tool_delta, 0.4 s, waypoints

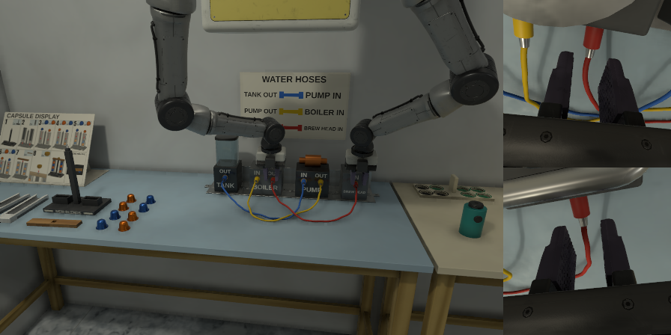R 357 450 1134, 3 98 18, 99 0 -16, 26. L 66 450 1179, 3 98 19, 99 0 -16, 27. Base. Camera 549, 0 34 94, 100 1 0

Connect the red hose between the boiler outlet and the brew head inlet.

R452522426500500500540 L453478426500500500543 B500500500
